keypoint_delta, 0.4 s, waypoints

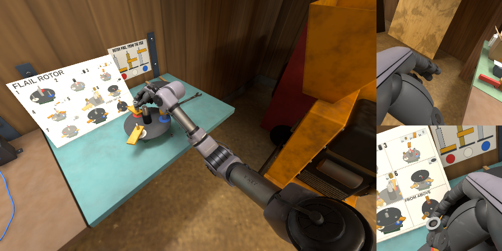R -244 453 601, -77 61 -19, -26 -3 96, 15, tips 15 31 124, 22 61 125, 5 61 125, -12 43 56, -28 40 51. L -563 333 -273, -82 57 3, 3 0 100, 96, tips 15 12 123, 26 -105 124, 5 -106 125, -16 -106 122, -40 -102 103. Base. Head -58 45. Camera 581, 0 71 71, 100 0 0

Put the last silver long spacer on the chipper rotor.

R500521500496500514504501486t502516495i499492497m500493497r500500500l500499501 L500500500t500500500i500500500m500500500 B500500500
